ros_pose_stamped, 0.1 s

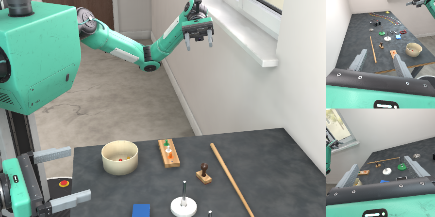R 565 -432 262, 57 82 -7, 79 -58 -21, 110. L 548 298 292, 40 -86 -32, -91 -36 -19, 65. Camera 972 -882 725, -38 79 -48, 90 43 0
right_pose: {position: {x: 0.5651, y: -0.4319, z: 0.2618}, orientation: {x: -0.682, y: -0.266, z: -0.569, w: 0.376}}
right_gripper: {position: 0.1100}
left_pose: {position: {x: 0.5476, y: 0.2976, z: 0.2916}, orientation: {x: 0.637, y: -0.503, z: 0.523, w: 0.261}}
left_gripper: {position: 0.0648}

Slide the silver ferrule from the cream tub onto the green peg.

right_pose: {position: {x: 0.5650, y: -0.4319, z: 0.2618}, orientation: {x: -0.681, y: -0.266, z: -0.569, w: 0.376}}
left_pose: {position: {x: 0.5337, y: 0.2461, z: 0.2790}, orientation: {x: 0.624, y: -0.565, z: 0.485, w: 0.237}}
left_gripper: {position: 0.0548}
